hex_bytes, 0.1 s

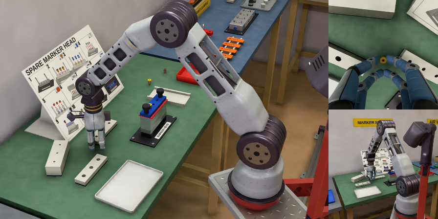R -237 1048 1329, 1 100 0, -9 1 100, 8, tips 19 -12 146, 18 13 146, -18 6 146, -18 -5 145. Base. Camera 1078, 0 56 83, 100 0 0

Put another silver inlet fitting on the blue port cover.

7BB82776180180189CFFF800800800800800800800800800800800800800800800
